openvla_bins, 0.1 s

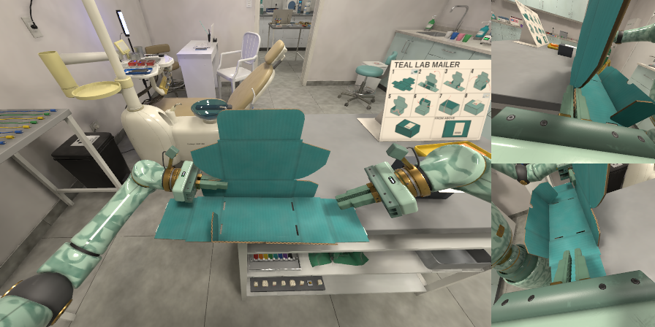R 235 93 438, -80 40 45, 7 -68 73, 9. L -61 56 500, 99 10 4, -3 68 -73, 3. Base. Head 0 43. Camera 1294, 0 -73 -68

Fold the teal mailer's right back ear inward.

127 121 143 128 124 128 21 128 129 126 128 126 127 0 128 128 128 128 128
